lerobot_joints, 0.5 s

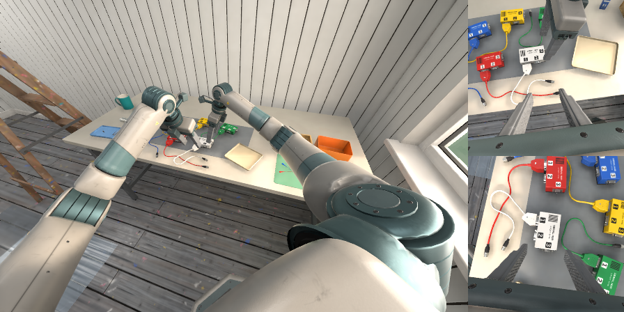R joints 58 36 -38 76 -120 95 -17, 758 -335 881, 22 19 -96, 64 -77 0, 82. L joints 67 -7 -55 81 -131 98 18, 660 -190 965, 25 -30 -92, -77 -64 0, 58. Torso joints 684. Camera 124 -48 1411, 58 -40 -71, -56 -83 0
{"right_j1.pos": 57.7, "right_j2.pos": 35.8, "right_j3.pos": -37.7, "right_j4.pos": 76.2, "right_j5.pos": -119.9, "right_j6.pos": 94.8, "right_j7.pos": -17.0, "right_grip.pos": 64, "left_j1.pos": 67.3, "left_j2.pos": -6.5, "left_j3.pos": -54.7, "left_j4.pos": 80.7, "left_j5.pos": -131.0, "left_j6.pos": 98.3, "left_j7.pos": 17.7, "left_grip.pos": 45, "t1.pos": 683.9}

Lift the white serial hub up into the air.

{"right_j1.pos": 54.4, "right_j2.pos": 33.4, "right_j3.pos": -38.3, "right_j4.pos": 71.7, "right_j5.pos": -122.7, "right_j6.pos": 89.2, "right_j7.pos": -19.7, "right_grip.pos": 61, "left_j1.pos": 66.8, "left_j2.pos": -6.8, "left_j3.pos": -54.0, "left_j4.pos": 80.8, "left_j5.pos": -131.7, "left_j6.pos": 98.7, "left_j7.pos": 17.3, "left_grip.pos": 45, "t1.pos": 684.5}
